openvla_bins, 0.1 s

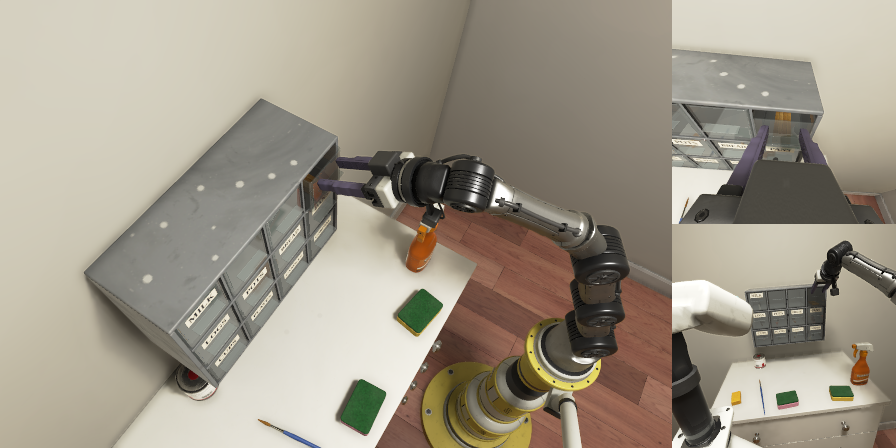R -2 -81 790, -72 -14 68, 55 -71 44, 43. Camera 1090, 1 -52 -85

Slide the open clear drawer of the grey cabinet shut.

125 126 129 128 128 128 136
